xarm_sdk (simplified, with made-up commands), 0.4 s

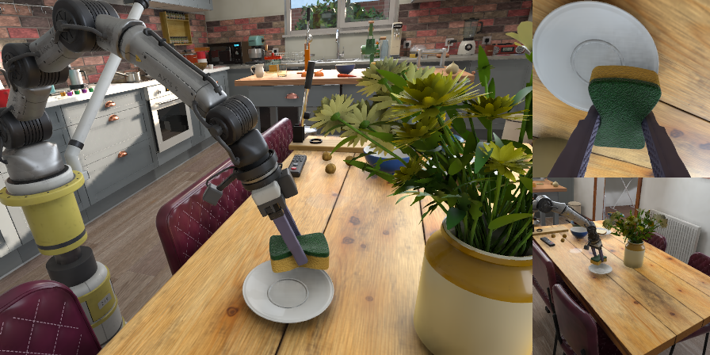R 650 -54 71, 36 13 -93, -33 94 0, 44. Camera 758 -487 389, -32 87 -39, 95 32 -6
arm.set_servo_cartesian([649.8, -54.4, 71.4, 179.9, 22.1, -160.9])
arm.set_gripper_position(463)

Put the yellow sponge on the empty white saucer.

arm.set_servo_cartesian([640.7, -94.8, 71.6, 180.0, 22.0, -160.9])
arm.set_gripper_position(446)
